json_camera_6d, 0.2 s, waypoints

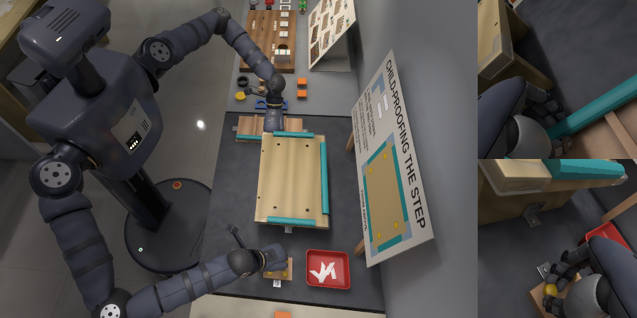R 105 320 981, 7 53 85, 92 -37 15, 10, tips 15 32 124, 23 58 125, 7 57 125, -10 42 57, -22 41 52. L 120 -84 1234, 7 53 85, 13 -85 52, 15, tips 15 -33 124, 23 -62 125, 6 -63 125, -10 -40 62, -21 -39 56. Base. Camera 1035, -7 -53 -85
{"right": {"position": [0.105, 0.320, 0.981], "rotation": [-0.395, -0.764, 0.510, 0.916, -0.371, 0.154], "gripper": 0.010, "thumb": [0.015, 0.032, 0.124], "index": [0.023, 0.058, 0.125], "middle": [0.007, 0.057, 0.125], "ring": [-0.010, 0.042, 0.057], "little": [-0.022, 0.041, 0.052]}, "left": {"position": [0.120, -0.084, 1.234], "rotation": [-0.989, -0.069, 0.128, 0.126, -0.845, 0.519], "gripper": 0.015, "thumb": [0.015, -0.033, 0.124], "index": [0.023, -0.062, 0.125], "middle": [0.006, -0.063, 0.125], "ring": [-0.010, -0.040, 0.062], "little": [-0.021, -0.039, 0.056]}, "base": [0.000, 0.000, 0.000]}

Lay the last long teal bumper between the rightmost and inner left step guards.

{"right": {"position": [0.105, 0.324, 0.985], "rotation": [-0.396, -0.764, 0.509, 0.916, -0.371, 0.155], "gripper": 0.000, "thumb": [0.015, 0.041, 0.122], "index": [0.023, 0.054, 0.124], "middle": [0.007, 0.054, 0.124], "ring": [-0.010, 0.043, 0.056], "little": [-0.021, 0.042, 0.051]}, "left": {"position": [0.118, -0.106, 1.203], "rotation": [-0.991, -0.065, 0.118, 0.118, -0.845, 0.522], "gripper": 0.000, "thumb": [0.017, -0.051, 0.118], "index": [0.022, -0.052, 0.122], "middle": [0.005, -0.054, 0.121], "ring": [-0.010, -0.041, 0.057], "little": [-0.021, -0.040, 0.052]}, "base": [0.000, 0.000, 0.000]}
